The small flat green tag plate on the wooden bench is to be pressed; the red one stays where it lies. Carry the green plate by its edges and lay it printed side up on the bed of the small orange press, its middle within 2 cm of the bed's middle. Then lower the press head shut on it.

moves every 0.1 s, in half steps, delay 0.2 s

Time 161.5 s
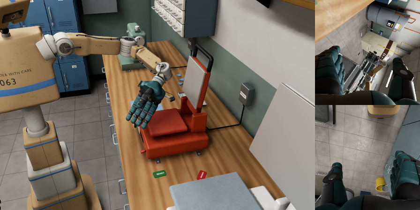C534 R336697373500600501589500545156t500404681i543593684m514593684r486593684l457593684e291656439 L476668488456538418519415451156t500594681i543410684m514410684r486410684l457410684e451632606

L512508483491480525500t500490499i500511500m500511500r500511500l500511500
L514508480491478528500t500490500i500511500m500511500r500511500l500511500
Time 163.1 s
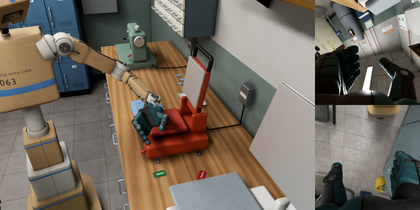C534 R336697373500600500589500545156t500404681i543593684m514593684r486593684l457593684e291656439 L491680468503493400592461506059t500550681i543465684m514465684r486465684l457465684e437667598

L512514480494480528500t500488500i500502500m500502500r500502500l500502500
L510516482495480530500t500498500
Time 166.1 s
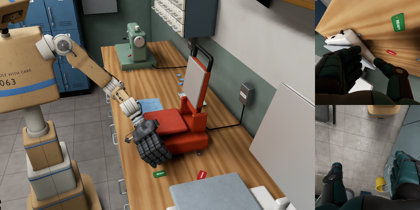C534 R336697373500600500589500545156t500404681i543593684m514593684r486593684l457593684e291656439 L501709460554569451525542587036t500533680i543471683m514471683r486471683l457471683e432680568

L497510514515484530500
L497510514515484530500
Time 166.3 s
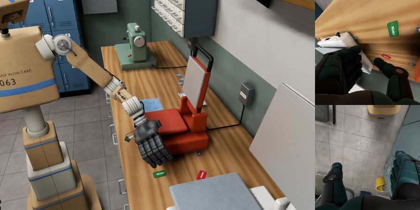C534 R336697373500600500589500545156t500404681i543593684m514593684r486593684l457593684e291656439 L501711461549577458515539591036t500533680i543471683m514471683r486471683l457471683e434678564

L497510514517484529500
L496510515517484529500
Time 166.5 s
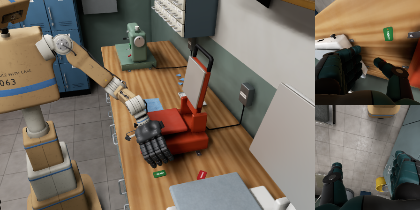C534 R336697373500600500589500545156t500404681i543593684m514593684r486593684l457593684e291656439 L501712463542584466505535593036t500533680i543471683m514471683r486471683l457471683e437675559

L493510515517484529500
L494510517517484529500
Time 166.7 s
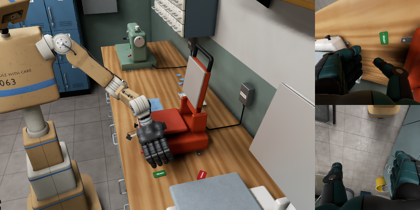C534 R336697373500600500589500545156t500404681i543593684m514593684r486593684l457593684e291656439 L501714464534590473496530595036t500533680i543471683m514471683r486471683l457471683e438672554

L494510517519484529500
L495510518518484527500
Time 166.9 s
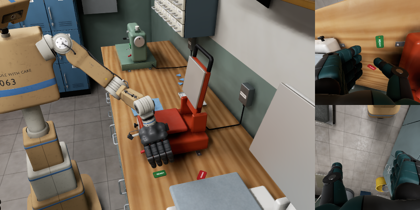C534 R336697373500600500589500545156t500404681i543593684m514593684r486593684l457593684e291656439 L500716466525595481487523597036t500533680i543471683m514471683r486471683l457471683e440669550

L494508517517486526500
L493506518514488523500
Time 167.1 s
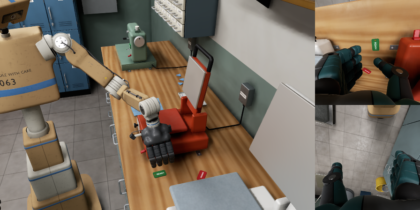C534 R336697373500600500589500545156t500404681i543593684m514593684r486593684l457593684e291656439 L500718468515598489480514597036t500533680i543471683m514471683r486471683l457471683e441665544

L491502514510492516500
L491500511508494509500
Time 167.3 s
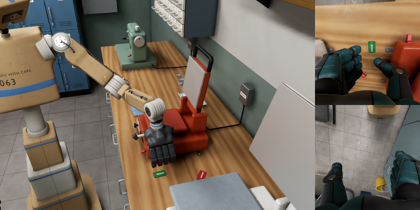C534 R336697373500600500589500545156t500404681i543593684m514593684r486593684l457593684e291656439 L500719469506600496474506596036t500533680i543471683m514471683r486471683l457471683e442661538

hold
L494494503500500500500
